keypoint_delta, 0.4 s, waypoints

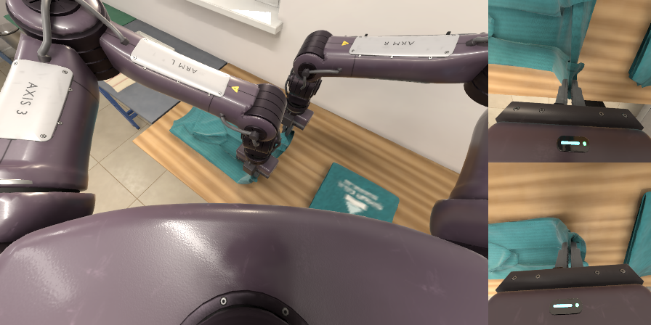R 158 500 373, 0 100 1, 80 0 -60, 5. L 35 500 207, 0 100 0, 80 0 -60, 7. Base. Camera 664, 0 90 44, 100 0 0

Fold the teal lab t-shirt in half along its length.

R474480521495500502502501497 L474480521494500503501500497 B500500500
